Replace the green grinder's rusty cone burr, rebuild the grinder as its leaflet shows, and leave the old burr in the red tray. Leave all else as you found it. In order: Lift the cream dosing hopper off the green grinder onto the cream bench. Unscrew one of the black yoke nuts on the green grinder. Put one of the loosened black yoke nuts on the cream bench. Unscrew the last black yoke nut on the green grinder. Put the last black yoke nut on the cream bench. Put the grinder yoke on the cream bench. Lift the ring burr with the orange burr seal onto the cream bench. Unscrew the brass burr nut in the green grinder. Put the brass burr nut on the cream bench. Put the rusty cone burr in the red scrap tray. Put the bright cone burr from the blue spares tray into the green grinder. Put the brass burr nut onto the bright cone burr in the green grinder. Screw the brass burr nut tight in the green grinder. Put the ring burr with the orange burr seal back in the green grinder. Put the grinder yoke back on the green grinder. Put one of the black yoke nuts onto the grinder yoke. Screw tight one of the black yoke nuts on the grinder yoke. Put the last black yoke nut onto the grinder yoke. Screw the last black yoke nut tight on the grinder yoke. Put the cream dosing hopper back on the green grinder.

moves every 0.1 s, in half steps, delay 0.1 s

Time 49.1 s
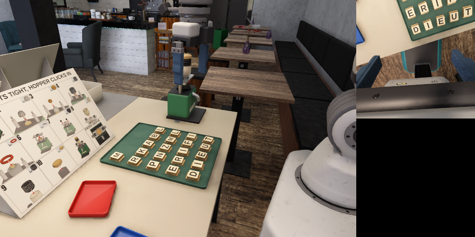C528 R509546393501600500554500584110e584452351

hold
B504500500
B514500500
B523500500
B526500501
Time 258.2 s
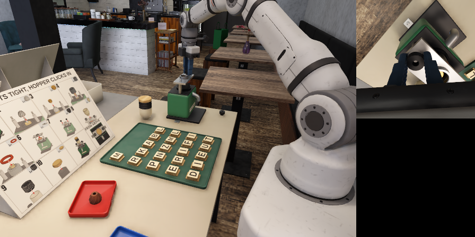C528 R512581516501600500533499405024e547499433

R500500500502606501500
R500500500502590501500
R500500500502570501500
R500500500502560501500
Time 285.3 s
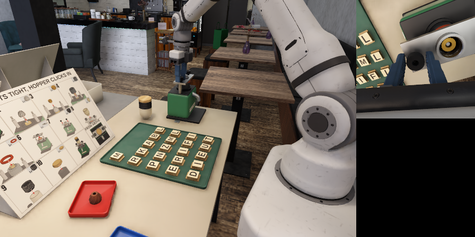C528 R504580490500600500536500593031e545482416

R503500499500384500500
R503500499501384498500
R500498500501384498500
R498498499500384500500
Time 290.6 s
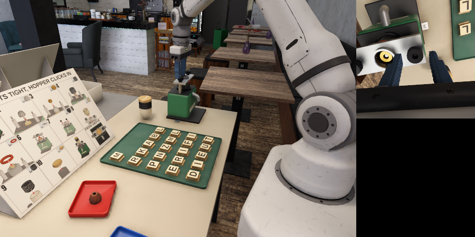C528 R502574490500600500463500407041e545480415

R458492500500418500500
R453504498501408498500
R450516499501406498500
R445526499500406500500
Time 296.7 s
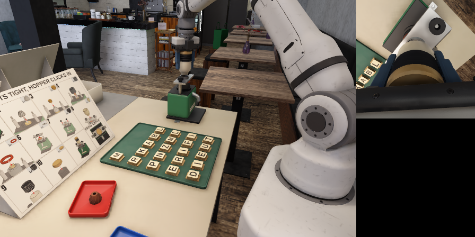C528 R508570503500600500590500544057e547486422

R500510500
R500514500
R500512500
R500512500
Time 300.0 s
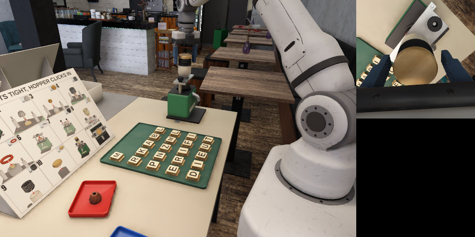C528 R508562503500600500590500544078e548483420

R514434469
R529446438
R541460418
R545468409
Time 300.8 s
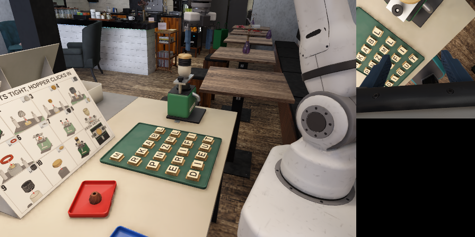C528 R521545477499600501590500544078e560462395

hold
hold
hold
hold
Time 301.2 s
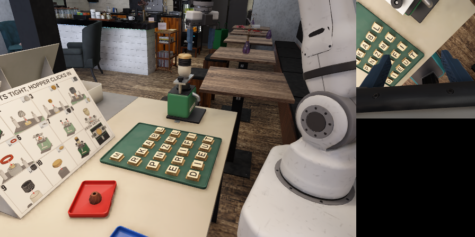C528 R521544476500600500590500544078e560462394

hold
hold
hold
hold
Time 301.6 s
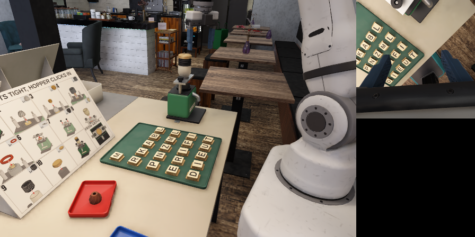C528 R521544476500600500590500544078e560462394

hold
hold
hold
hold
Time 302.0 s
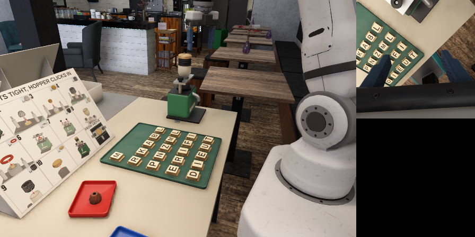C528 R521544476500600500590500544078e560462394

done
